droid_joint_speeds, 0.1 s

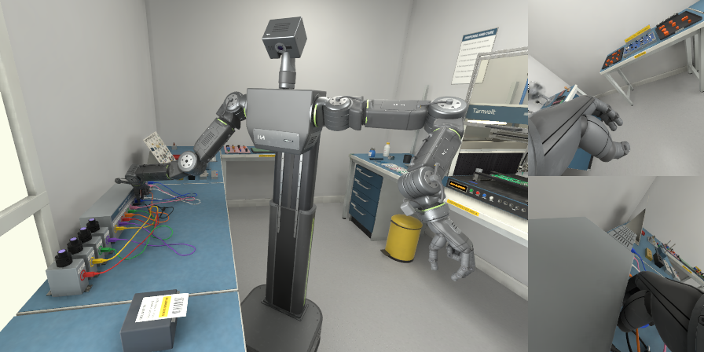R joints 31 20 81 55 -64 -64 81, 242 -695 859, 5 -9 -99, -79 -61 2, 8, tips 10 29 104, 20 50 106, 4 51 106, -8 37 47, -19 35 42. L joints 58 99 -88 113 39 -63 112, 360 560 1032, 8 -2 -100, -29 -96 0, 26, tips 13 -20 104, 20 -59 106, 5 -59 105, -8 -34 56, -18 -33 50. Torso joints 882. Base. Camera 985 420 1394, -84 -45 -31, -48 87 4

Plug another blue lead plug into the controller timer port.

[0.00, 0.00, 0.00, 0.00, 0.00, 0.00, 0.00, 1.00, -0.049, -0.230, 0.170, 0.030, 0.130, 0.070, 0.000, 0.120, 0.080, 0.000, 0.000, 0.000, 0.000, 0.000, 0.000, 0.00, 0.00, 0.00, 0.00, 0.00, 0.00, 0.00, 0.68, 0.000, 0.000, 0.000, 0.000, 0.000, 0.000, 0.000, 0.000, 0.000, 0.000, 0.000, 0.000, 0.000, 0.000, 0.000, 0.000, 0.000, 0.000, 0.00]
